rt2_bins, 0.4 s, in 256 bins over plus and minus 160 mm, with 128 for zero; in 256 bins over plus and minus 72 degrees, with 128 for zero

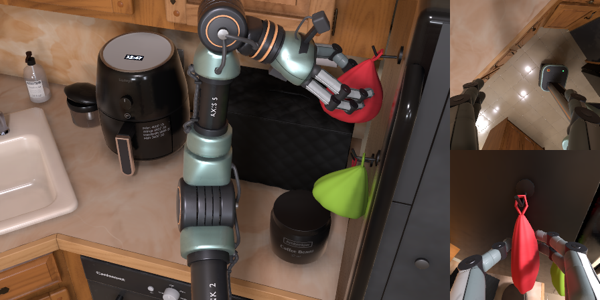R 284 -593 579, -42 -79 -45, -83 54 -17, 35, tips 0 -27 145, 12 23 146, -12 28 146. L 324 497 386, 0 0 -100, 0 -100 0, 126, tips 0 75 145, 12 -74 147, -12 -74 147. Camera -225 -90 1027, 68 -36 -64, -47 -88 0

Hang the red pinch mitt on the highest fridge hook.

0 128 127 126 128 128 128 213 128 128 128 128 128 128 128 128 128 128 128 128 128 128 128 0 128 128 128 128 128 128 128 128 128
